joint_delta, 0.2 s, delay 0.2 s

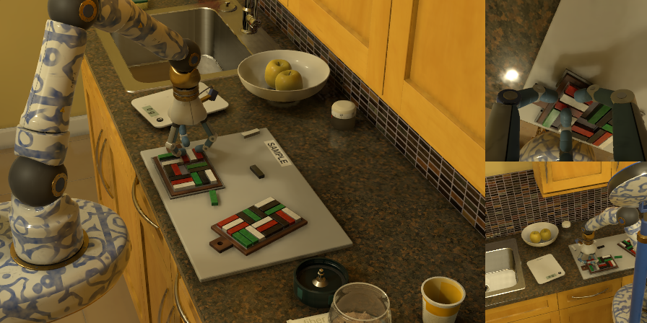R joints -44 22 -16 111 8 48 113, 423 216 29, 0 0 -100, 1 -100 0, 27, tips 0 -22 132, 19 11 133, -19 11 133. Torso joints 525. Base. Camera 12 -1372 1056, 27 79 -54, 94 -33 -1

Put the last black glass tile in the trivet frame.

R505494498493497514494501t500500500i500500500m500500500 B500500500
